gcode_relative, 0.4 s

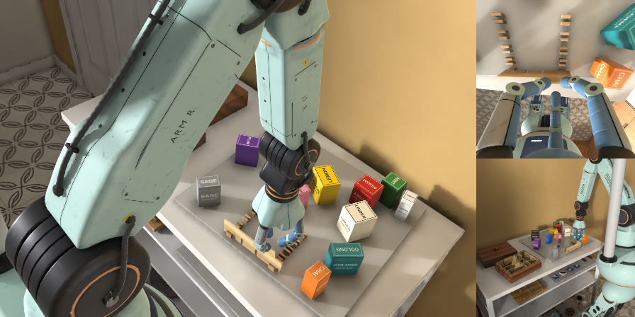R 347 -4 91, 1 1 -100, -40 -92 -1, 19, tips 0 -17 146, 15 8 147, -15 9 146. Base. Camera -77 -302 824, 51 49 -71, 73 -68 5

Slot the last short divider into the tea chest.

G91 G1 X-0.3 Y-1.2 Z-1.6 A0.1 B-0.2 C-0.9 S19.1
